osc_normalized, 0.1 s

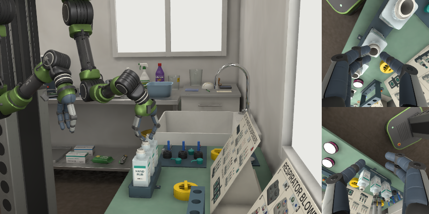R 391 -196 283, 0 0 -100, -91 42 0, 41, tips 0 -30 145, 12 29 147, -12 28 146. L 544 71 195, 0 0 -100, 62 78 0, 18, tips 0 18 146, 12 -19 147, -12 -16 146. Base. Camera 1266 -1051 592, -49 85 -20, 87 50 -2

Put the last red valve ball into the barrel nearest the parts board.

[0.000, 0.000, 0.000, 0.000, 0.000, 0.000, 0.34, 0.000, 0.000, 0.000, 0.000, 0.000, 0.000, 0.000, 0.000, 0.000, 0.000, 0.000, 0.000, 0.000, 0.000, 0.000, 0.65, 0.000, 0.000, 0.000, 0.000, 0.000, 0.000, 0.000, 0.000, 0.000, 0.000, 0.000, 0.000]
